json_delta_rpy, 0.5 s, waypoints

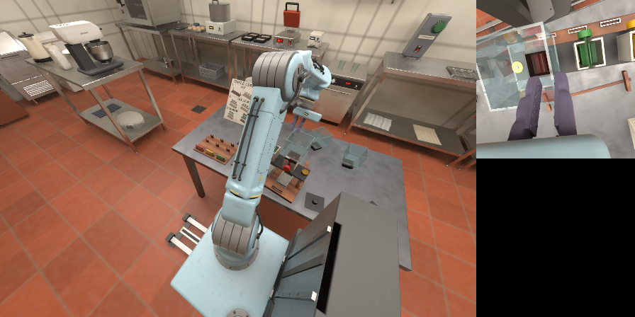R 59 -464 347, 6 51 -86, 99 -12 -1, 16. Base. Camera -20 119 777, 34 -55 -76, -85 -52 0

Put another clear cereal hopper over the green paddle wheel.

{"arm": {"position": {"x": -0.2, "y": 0.0, "z": 21.1}, "rotation": {"roll": 0.1, "pitch": 0.0, "yaw": 0.0}, "grip": 0.28}, "base": {"forward": -0.1, "left": 0.0, "turn_left": 0.0}}
